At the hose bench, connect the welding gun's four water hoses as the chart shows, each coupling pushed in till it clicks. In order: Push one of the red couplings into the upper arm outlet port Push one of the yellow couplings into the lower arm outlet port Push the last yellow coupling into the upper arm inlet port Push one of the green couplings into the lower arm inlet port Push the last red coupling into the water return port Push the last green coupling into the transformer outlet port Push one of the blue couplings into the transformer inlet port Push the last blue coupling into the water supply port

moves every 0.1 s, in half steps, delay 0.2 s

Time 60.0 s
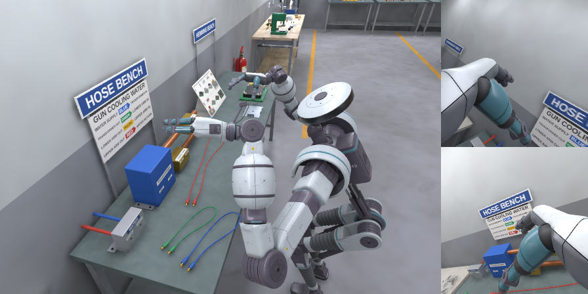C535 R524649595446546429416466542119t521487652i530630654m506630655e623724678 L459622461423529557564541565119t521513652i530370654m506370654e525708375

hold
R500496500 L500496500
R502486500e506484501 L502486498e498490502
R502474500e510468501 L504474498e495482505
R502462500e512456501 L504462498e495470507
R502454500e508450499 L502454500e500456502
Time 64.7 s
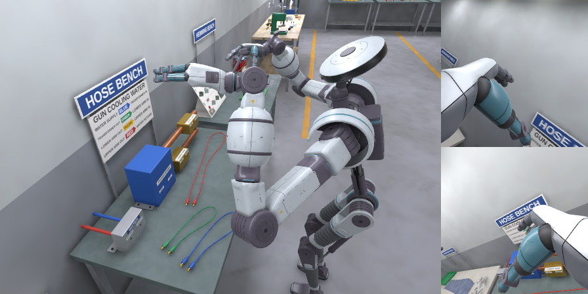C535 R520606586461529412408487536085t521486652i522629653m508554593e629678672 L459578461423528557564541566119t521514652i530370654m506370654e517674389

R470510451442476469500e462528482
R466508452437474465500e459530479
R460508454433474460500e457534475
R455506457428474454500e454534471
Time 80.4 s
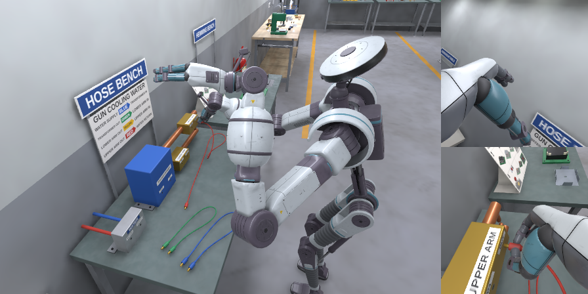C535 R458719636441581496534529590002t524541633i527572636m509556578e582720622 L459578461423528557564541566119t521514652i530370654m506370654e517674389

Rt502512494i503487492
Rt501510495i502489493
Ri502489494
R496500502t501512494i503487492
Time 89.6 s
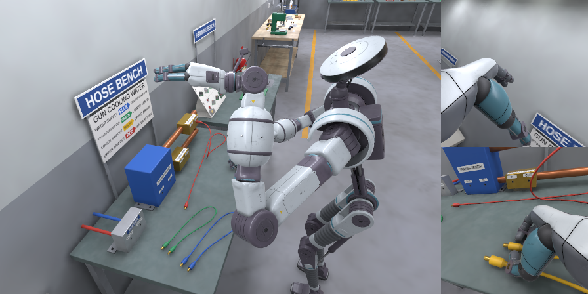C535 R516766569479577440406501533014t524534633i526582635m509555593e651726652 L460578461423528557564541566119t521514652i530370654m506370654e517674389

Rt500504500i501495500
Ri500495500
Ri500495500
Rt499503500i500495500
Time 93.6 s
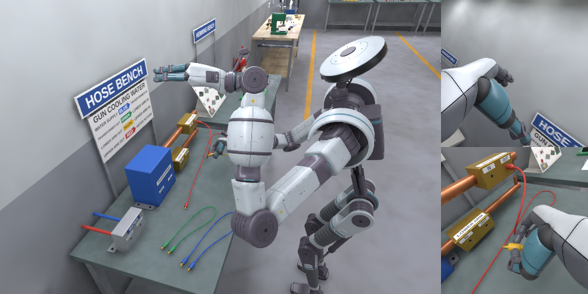C535 R476741574436576487501517598003t524540633i528571635m509556578e599744607 L459578461423529557564541566119t521514652i530370654m506370654e517674389

R446520521498538500500e447490444
R437534530496536500500e450486452
R432542538496530500500e453484459
R436542540498522500500e462482470
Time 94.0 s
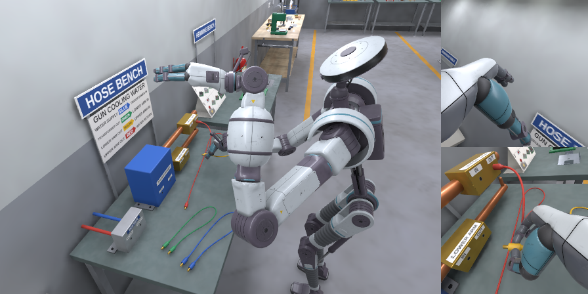C535 R466745579435576500524520595003t524540633i528571636m509556578e589743596 L460578461423529557564541566119t521514652i530370654m506370654e517674389

R446542537500516502500e469484480
R457532531500512502500
R468528522500508500500
R482518514
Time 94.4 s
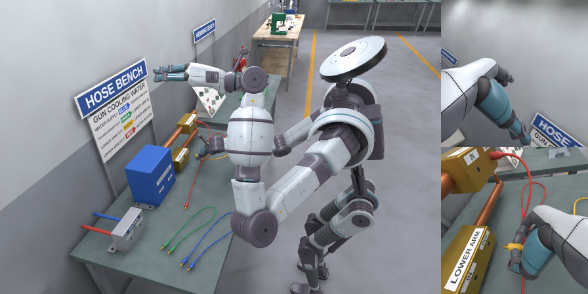C535 R454754587436576508537521591003t524540633i528571636m509556578e582739591 L459578461423529557564541566119t521514652i530370654m506370654e517674389

R493508507500502502500
hold
hold
hold
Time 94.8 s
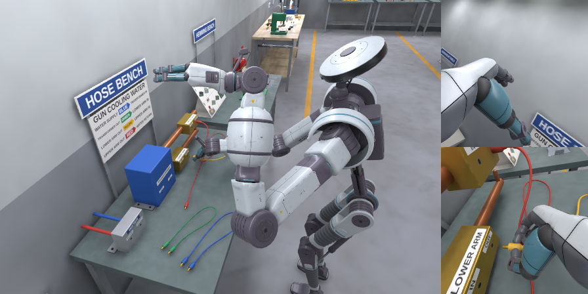C535 R452756589435576509538521590003t524540633i528571636m509556578e581739590 L459578461423528557564541566119t521514652i530370654m506370654e517674389

R490500503498502496500
R479500507497504494500
R473498507497506494500e467472496
R479502507497506494500e470470504
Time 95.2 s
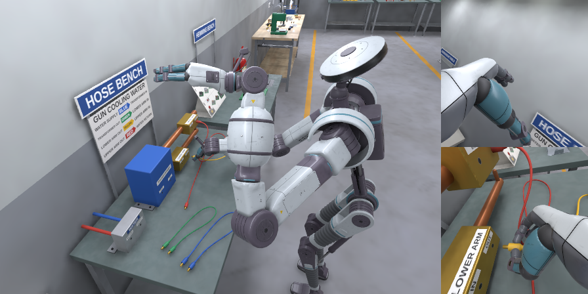C535 R450756589437577509539521589003t524540633i528571636m509556578e578737589 L460578461423528557564541566119t521514652i530370654m506370654e517674389

R489500505498504496500e480480504
hold
hold
hold
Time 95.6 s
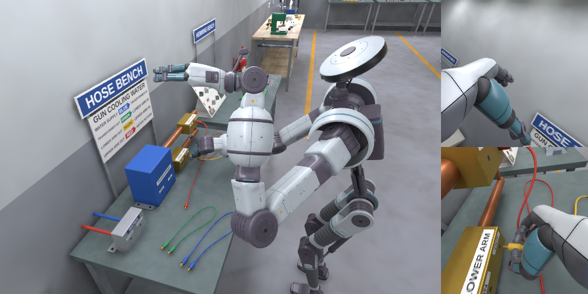C535 R447756590439579510543522588003t523540633i528571636m509556578e574733589 L459578461423529557564541566119t521514652i530370654m506370654e517674389

hold
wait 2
R494500501
R490500503e491486511
R488500503e488482518
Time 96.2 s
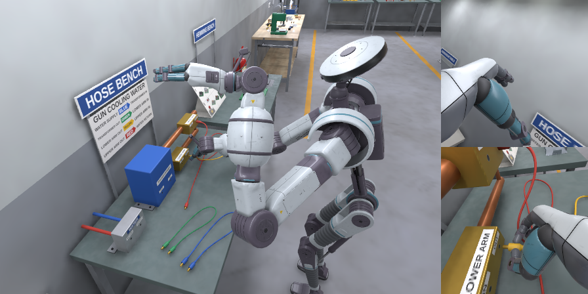C535 R447756590439579510543522588003t523540633i528571636m509556578e574733589 L459578461423528557564541566119t521514652i530370654m506370654e517674389

R491502505e490484517
R491504505e491490507
R491498505e492490501
R494498501e496494498
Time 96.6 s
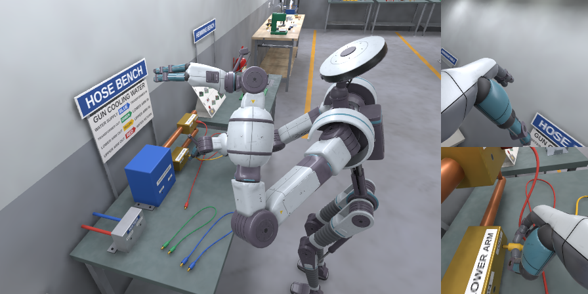C535 R445756591439579510543522588003t523540633i528571636m509556578e572729592 L459578461423529557564541566119t521514652i530370654m506370654e517674389

hold
R498502500
hold
hold
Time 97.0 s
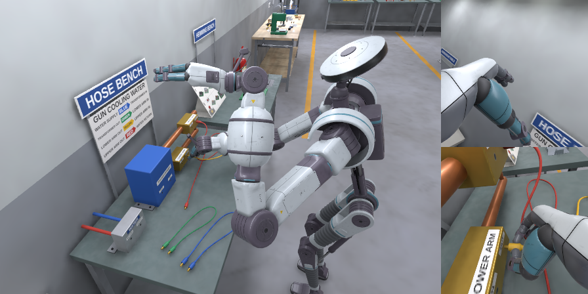C535 R444756591439579510543522588003t523540633i528571636m509556578e571729592 L460578461423528557564541566119t521514652i530370654m506370654e517674389

R494500501
R490500503
R488500503
R488502501
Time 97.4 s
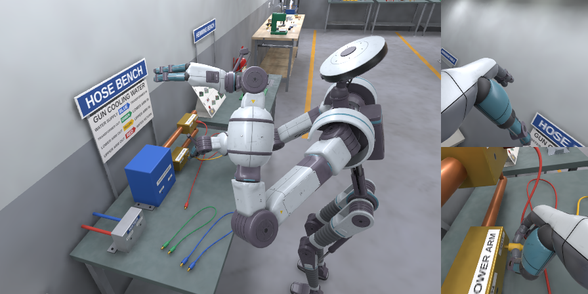C535 R443756591439579510543522588003t523540633i528571636m509556578e571728592 L460578461423528557564541566119t521514652i530370654m506370654e517674389

R488502501
R486502504
R484502504e488488503
R482502504e487482510
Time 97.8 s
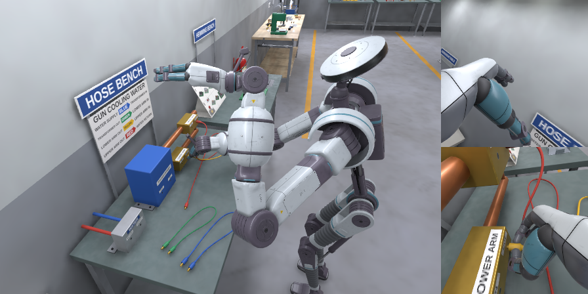C535 R442756592439579510543522588003t522540633i528571636m509556578e570728591 L460577461423528557564541566119t521514652i530370654m506370654e517674389

R480502504e485480510
R482502504e487480510
Re491486505
hold
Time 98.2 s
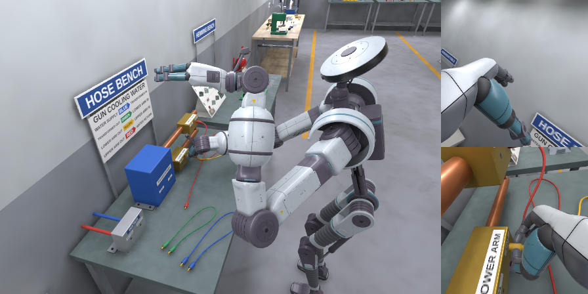C535 R441756592439578510543522588003t522541633i528571636m509556578e568725594 L460577461423528557564541566119t521514652i530370654m506370654e517674389

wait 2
R490502503
R492502501
R494502501
R496500498
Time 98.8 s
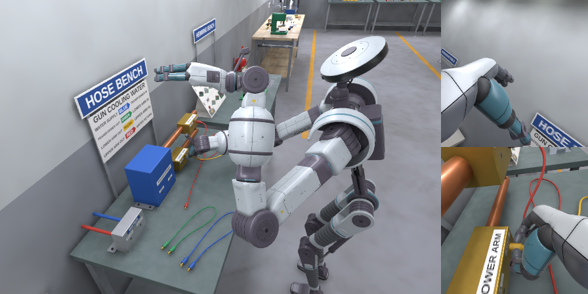C535 R441756592439578510543522588003t522541633i528571636m509556578e568725594 L460577461423528557564541566119t521514652i530370654m506370654e517674389

R500500498
R502500498
hold
hold
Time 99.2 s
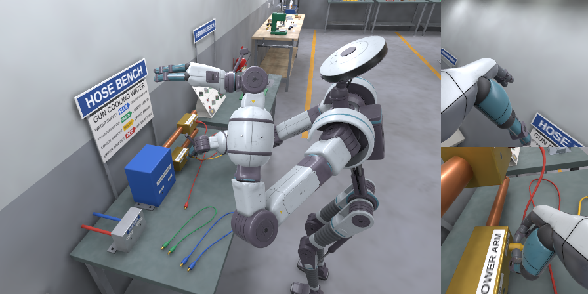C535 R441756592439579510543522588003t522541633i528571636m509556578e569725594 L459578461423528557564541566119t521514652i530370654m506370654e517674389

hold
Rt504520491i503481489m500499501
R498500498t503510496i501493495m500499506
Rt502498500i499506498m500499510
R500498498t502493502i498511500m500501509
R508486497t502492502i498511500m500500508
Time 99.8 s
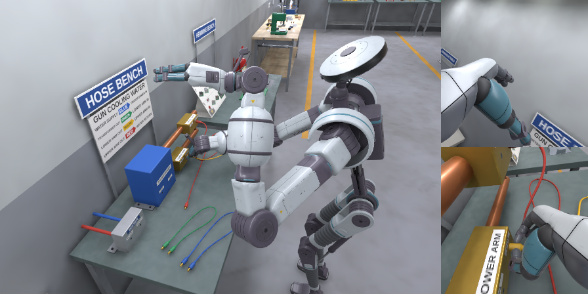C535 R441756592439579510542522588003t523541633i528573635m509555584e569725594 L460578461423528557564541566119t521514652i530370654m506370654e517674389

R518472496t501494500i499508501m500499505
R531458492t500499499i500502500
R543450489i500499500e515506522
R553448486e517506524
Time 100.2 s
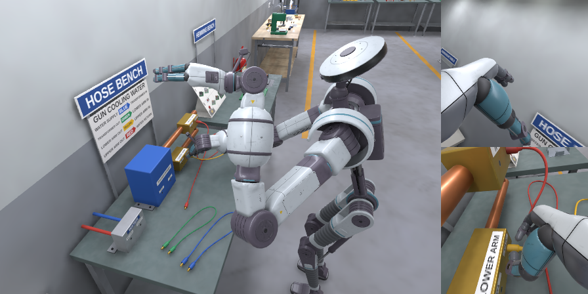C535 R445751591439579510542522588015t524533634i526584635m509554592e570726596 L459578461423528557564541566119t521514652i530370654m506370654e517674389

R555450485e519508520
R550456484e516508514
R543464487e512506513
R525480493
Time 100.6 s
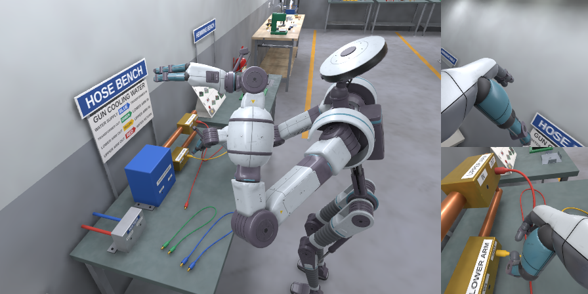C535 R457739587439578510542522588014t524534634i526582635m509554592e574728600 L460578461423528557564541565119t521514652i530370654m506370654e517674389

R508494497
hold
hold
R510500497500492500500
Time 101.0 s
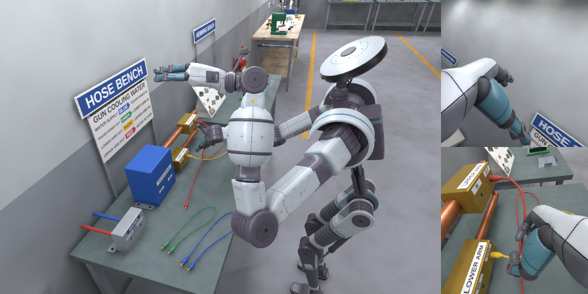C535 R459737586439579510542522588014t524534634i526582635m509554592e575728601 L459578461423528557564541566119t521514652i530370654m506370654e517674389

R519498494502482500500
R529498490504472500500
R535498488504466500500
R541500487504464500500e549510555
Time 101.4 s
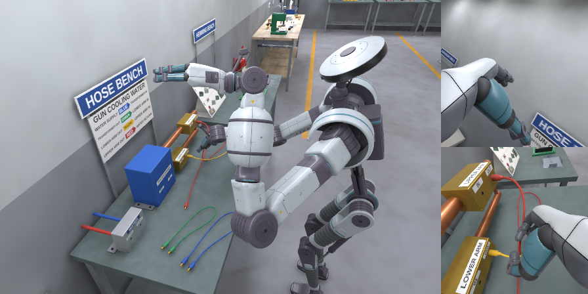C535 R463737584438579502529520594014t524534634i526582635m509554592e579730606 L459578461423528557564541566119t521514652i530370654m506370654e517674389

R539498485502462500500e549506559
R539498485502460500500
R539500485502462502500
R539498485502462502500
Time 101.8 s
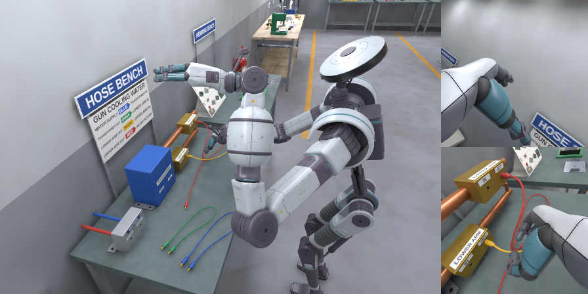C535 R470736581439579489505517598014t524534634i526582635m509554592e589732617 L459578461423528557564541565119t521514652i530370654m506370654e517674389

R539498487504460502500e553496554
R539498487504460502500e553490556
R539498485502462502500e555490552
R539498485500462502500e554490548
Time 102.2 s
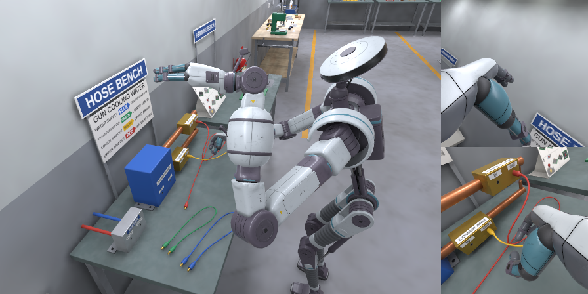C535 R479736577443579475477514596014t524534634i526582635m509554592e600731628 L459578461423528557564541565119t521514652i530370654m506370654e517674389

R537498486500460502500e554488550
R537498486502460502500e552486548
R537496488502462504500e552482546
R537498488500462504500e552478546
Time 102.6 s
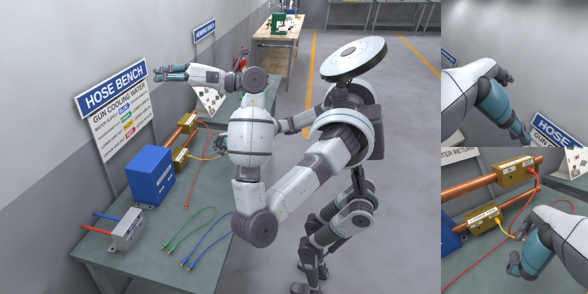C535 R487735573451579462451511587014t524534634i526582635m509554592e611729638 L459578461423528557564541565119t521514652i530370654m506370654e517674389

R537498486500460504500
R537498486500460504500
R537498486500462504500
R535498486498462502500
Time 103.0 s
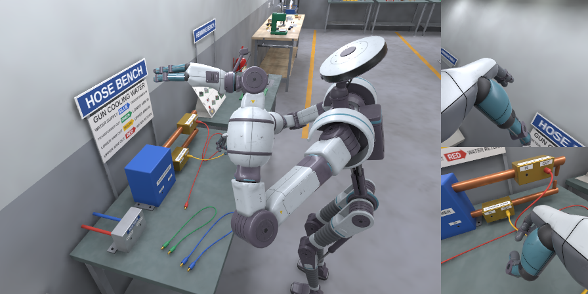C535 R495735569461578451429508570014t524534634i526582635m509554592e621724647 L460578461423528557564541565119t521514652i530370654m506370654e517674389

R534498484498460502500
R535498486498460504500e535462538
R537502486498460504500e533460536
R538510483498462504500e534466530
